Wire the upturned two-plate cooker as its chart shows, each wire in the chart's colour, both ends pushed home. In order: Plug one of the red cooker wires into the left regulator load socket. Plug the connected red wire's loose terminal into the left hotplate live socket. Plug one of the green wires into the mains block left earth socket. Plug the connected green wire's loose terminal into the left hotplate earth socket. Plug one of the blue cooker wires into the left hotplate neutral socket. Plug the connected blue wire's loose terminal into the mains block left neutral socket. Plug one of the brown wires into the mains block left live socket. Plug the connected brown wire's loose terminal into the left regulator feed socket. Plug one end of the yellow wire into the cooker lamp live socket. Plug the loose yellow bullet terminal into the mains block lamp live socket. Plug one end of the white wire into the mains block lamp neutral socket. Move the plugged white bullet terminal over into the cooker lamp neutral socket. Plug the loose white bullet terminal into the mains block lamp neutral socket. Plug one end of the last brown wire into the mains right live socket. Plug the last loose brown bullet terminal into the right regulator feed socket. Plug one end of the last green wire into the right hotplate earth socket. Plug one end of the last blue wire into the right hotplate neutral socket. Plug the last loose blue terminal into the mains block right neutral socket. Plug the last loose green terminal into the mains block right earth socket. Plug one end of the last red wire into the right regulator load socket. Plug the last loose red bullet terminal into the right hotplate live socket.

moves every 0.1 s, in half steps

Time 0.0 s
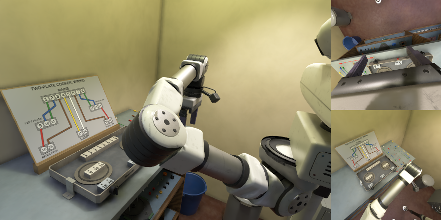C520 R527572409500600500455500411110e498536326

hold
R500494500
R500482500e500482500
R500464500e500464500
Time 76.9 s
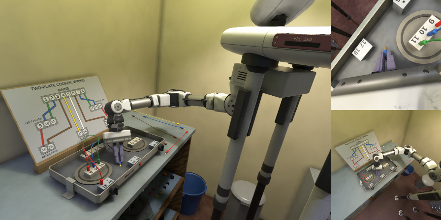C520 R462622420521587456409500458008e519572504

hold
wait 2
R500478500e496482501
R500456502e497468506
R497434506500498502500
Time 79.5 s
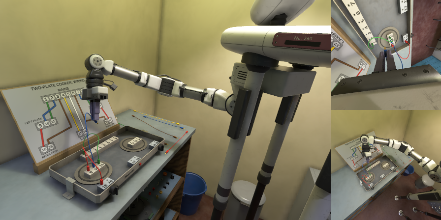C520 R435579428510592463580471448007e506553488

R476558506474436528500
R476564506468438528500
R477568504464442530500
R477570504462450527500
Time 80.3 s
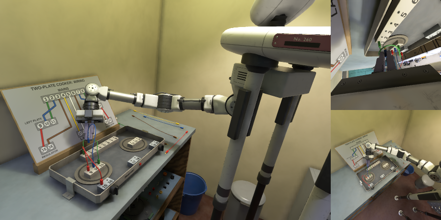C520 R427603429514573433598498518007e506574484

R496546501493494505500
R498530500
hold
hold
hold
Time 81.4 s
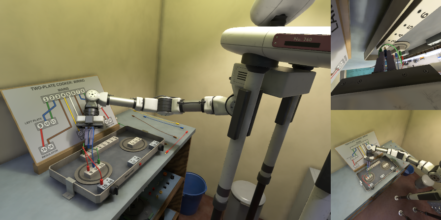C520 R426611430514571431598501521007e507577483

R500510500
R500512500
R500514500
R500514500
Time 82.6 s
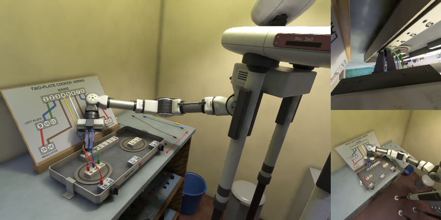C520 R426614429514570430598502522007e507579482

R498504500502500498500
hold
R500504500
hold
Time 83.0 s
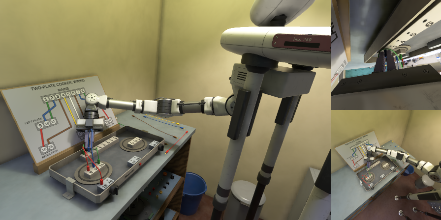C520 R426614429515570430597501522007e507579481

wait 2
R500500502
R500498502
R500498502502500500500
hold
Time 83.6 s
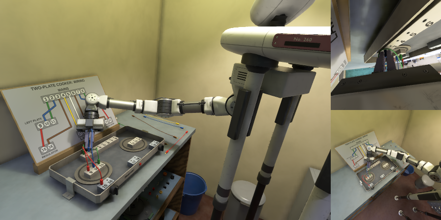C520 R426614429515570431598501522007e507579482

hold
R500498502500502500510
R500498502500502500509
hold
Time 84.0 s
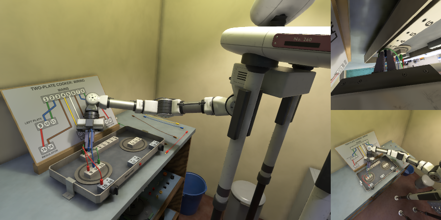C520 R426614429514571431598501521008e507580482

hold
hold
hold
R500498500
R498482510504500501500
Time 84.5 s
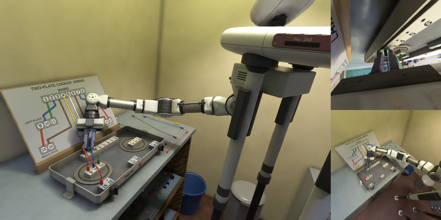C520 R426614430514571431598501521016e507579482

R498466522508500502500
R499460536517500505500
R505470548525500509500
R512480563538498514500
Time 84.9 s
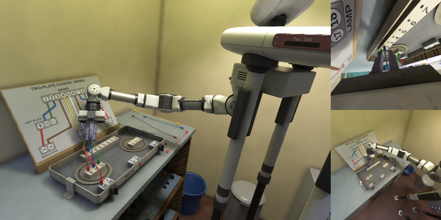C520 R426607437511580441598503521016e508575486

R518492577550498516503e527464558
R523498590556498517500
R526500609558498515500
R528500638555496513500
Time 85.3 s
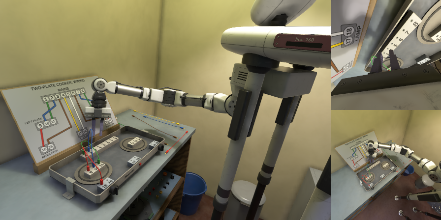C520 R430607449503594466597506525019e512570495

R500500500498500500500 B500500500
hold
hold
hold
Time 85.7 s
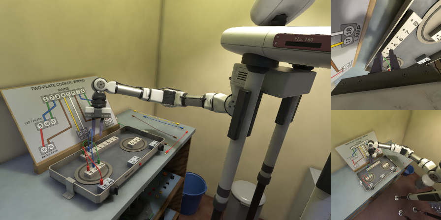C520 R430607446504594465596506527019e512570495

R502502502
hold
R501488496502504498500
R500468498503510496500
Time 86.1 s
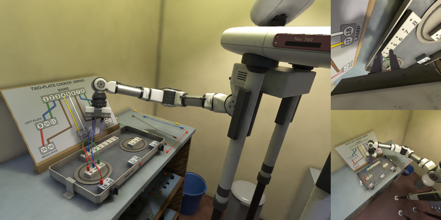C520 R430606446504594466596506526019e512570495

R498456498505520493500
R497460495510530490500
R496466489514540489500
R496468487517550485500e487462485
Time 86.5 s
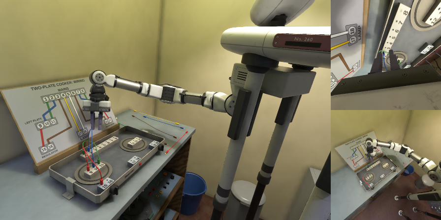C520 R430598444503596472600498503019e510564493

R497466483517560485500e485460483
R497464483519566485500e482456478
R495464483521568488500
R495466483523570488500
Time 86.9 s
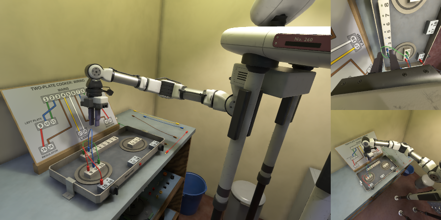C520 R429591441502599485591491459019e507556489

R496466481522570492500
R496468479522570494500
R494472476521570496500e485462462
R494476476521572498500e487448463
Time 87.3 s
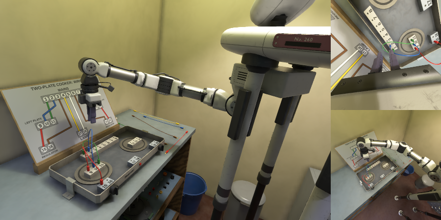C520 R428585437502600499560498420019e503549482

R493480474522572502500e489450461
R494484470522570504500e485466452
R492492468521570506500e486480448
R492498466521570508500e486482446
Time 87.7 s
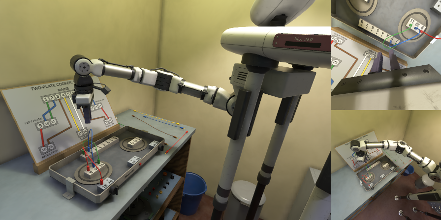C520 R427582431501599513515513402019e500542473

R492504466520570512500e488474447
R492510468520568514500e490480447
R493516472521568516500e492492449
R495522475521568518500e488506449
